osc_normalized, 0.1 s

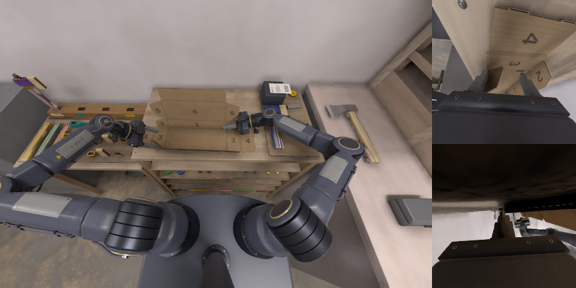R 531 -37 28, 2 94 -35, -100 2 1, 3. L 442 301 42, 21 -61 -77, 98 12 17, 71. Base. Head 1 60. Camera 40 2 692, 50 1 -86, 2 -100 0

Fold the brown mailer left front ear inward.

[0.000, 0.000, 0.000, 0.000, 0.000, 0.000, 1.00, 0.020, -0.091, -0.002, 0.075, 0.004, -0.009, -0.28, 0.000, 0.000, 0.000, 0.000, 0.000]
